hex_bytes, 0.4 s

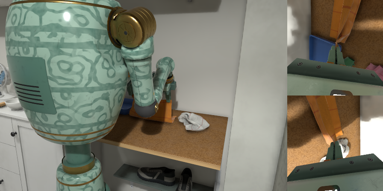R 139 305 1099, 16 92 36, 39 -39 83, 2. L -71 292 1191, 17 92 34, -39 38 -84, 2. Base. Camera 440, 0 25 97, 100 -1 0

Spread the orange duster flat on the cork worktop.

7FC61C8BC8917F9811F9A802A008D97657F8801F8D800800800
